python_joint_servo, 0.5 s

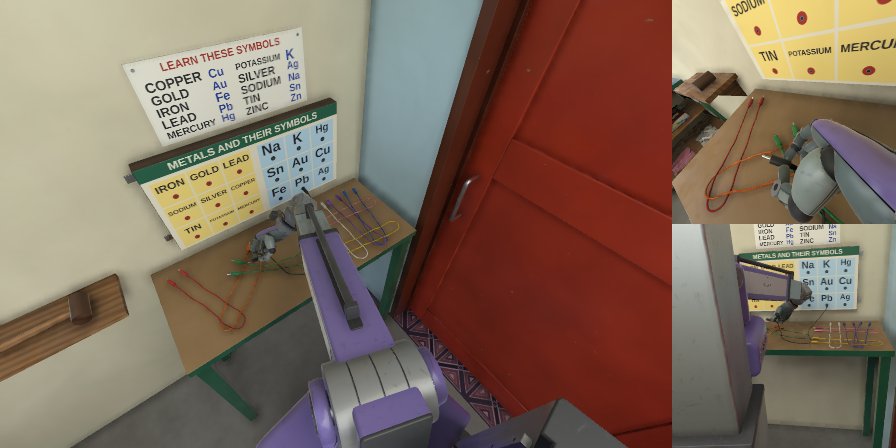R joints 28 74 94 46 -84 -20, 570 -82 73, -37 72 -58, 91 17 -37, 0, tips 18 40 103, 18 63 104, 7 32 72, -8 29 65, -17 31 57. Torso joints 656. Base. Camera 13 116 855, 48 -46 -74, -69 -72 0
arm.servo_j([0.481, 1.297, 0.094, 0.807, -1.470, -0.355])
arm.gripper.move(0.000)
arm.move_thumb(0.018, 0.040, 0.103)
arm.move_index(0.018, 0.063, 0.104)
arm.move_middle(0.007, 0.032, 0.072)
arm.move_ring(-0.008, 0.029, 0.065)
arm.move_little(-0.017, 0.031, 0.057)
torso.move(0.656)
base.move(0.000, 0.000, 0.000)

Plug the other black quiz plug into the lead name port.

arm.servo_j([0.501, 1.301, 0.096, 0.835, -1.499, -0.117])
arm.move_thumb(0.018, 0.042, 0.102)
arm.move_index(0.019, 0.060, 0.103)
arm.move_ring(-0.008, 0.029, 0.063)
arm.move_little(-0.016, 0.031, 0.058)
